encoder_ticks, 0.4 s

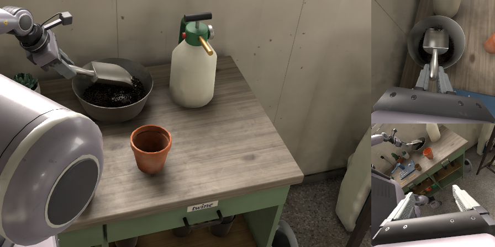R joints 57 38 -27 127 -79 89 13, 338 -87 1156, 3 76 -65, 92 -28 -28, 94. L joints 68 121 -97 90 -62 35 -47, 235 714 951, 51 15 -85, 1 -98 -18, 21. Torso joints 418. Camera 157 -379 1783, 26 68 -69, 95 -30 6
2693,2481,1744,3495,1148,3058,2196,94,2827,3423,949,3070,1341,2452,1511,21,418

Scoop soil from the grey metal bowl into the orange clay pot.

2692,2481,1744,3495,1147,3057,2196,94,3047,3538,814,3087,1448,2416,1298,0,418
